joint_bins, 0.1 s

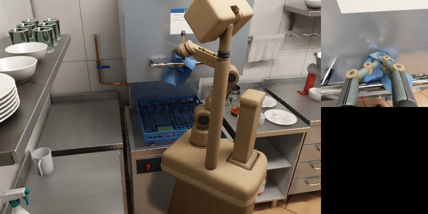R joints -29 -33 100 -100 104 121, 275 -119 580, 62 -71 -32, -75 -66 1, 0, tips 0 1 117, 10 10 124, -10 10 125. Torso joints 566. Camera -407 1038 974, 50 -73 -47, -82 -57 0

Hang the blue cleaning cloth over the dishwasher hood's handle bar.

121 129 120 125 142 116 0 128 128 128 128 128 128 128 128 128 128
